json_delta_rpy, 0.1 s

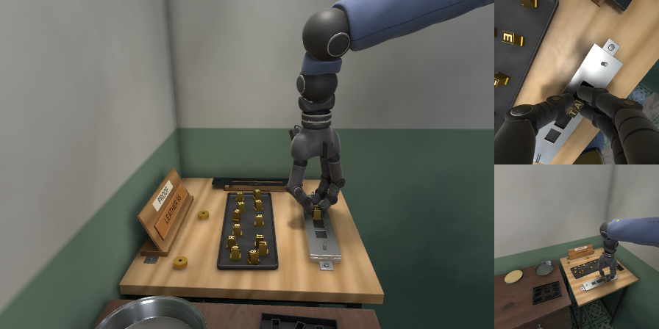R 827 -304 42, -2 -3 -100, -47 -88 3, 5, tips 0 -15 177, 15 10 177, -15 15 178. Base. Camera 530 341 406, 56 -75 -36, -80 -59 -1

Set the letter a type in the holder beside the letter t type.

{"arm": {"grip": 0.02, "thumb": {"thumb_x": 0.0, "thumb_y": -1.3, "thumb_z": 0.0}, "middle": {"middle_x": 0.0, "middle_y": 2.1, "middle_z": 0.9}}}
